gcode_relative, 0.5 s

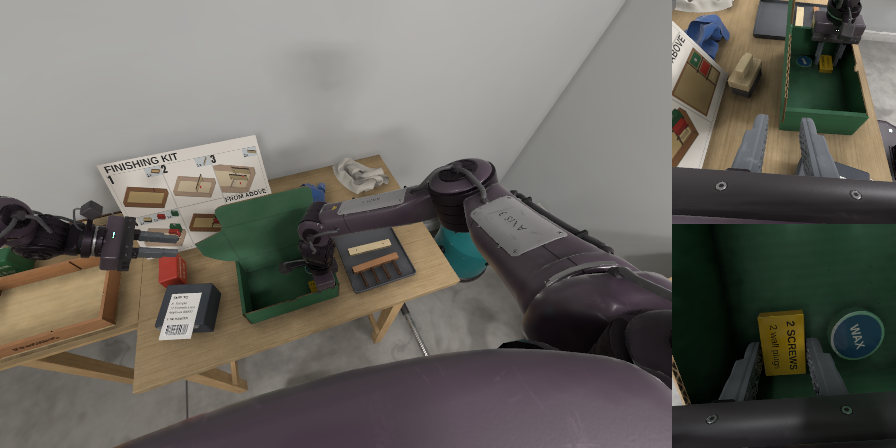R 448 -56 816, 0 0 -100, 100 8 0, 39. L 538 273 1020, 6 -82 -57, -100 -7 0, 28. Camera 128 -15 1566, 56 -15 -81, -25 -97 0

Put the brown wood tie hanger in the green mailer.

T1 G91 G1 X0.7 Y-1.0 Z51.1 A0.4 B0.0 C-0.5 S38.1
